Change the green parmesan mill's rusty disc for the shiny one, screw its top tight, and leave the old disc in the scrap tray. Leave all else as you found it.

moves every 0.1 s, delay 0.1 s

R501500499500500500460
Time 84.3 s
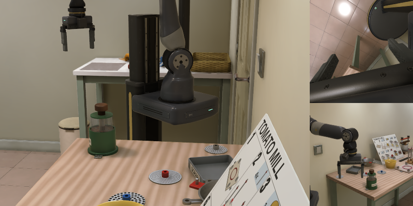C515 R424548650500600501577500563110e505472664

R503501494500504500460
R506502487500510500460
R511503476500518500467
R516504465500527500500
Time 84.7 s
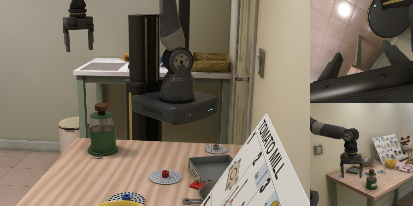C515 R425549646500600501584500555083e506472663

R519506457500533500500
R520507453500535500500
R521507452500537499500
R521507453499537499500
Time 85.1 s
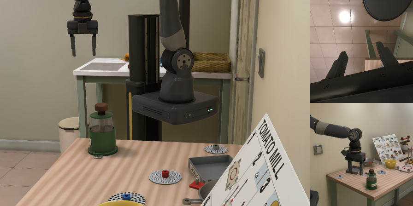C515 R433552627500600501600500508064e508472660

R520507453499537500500
R521507452500538500500
R521507452500538499500
R521507452499538499500
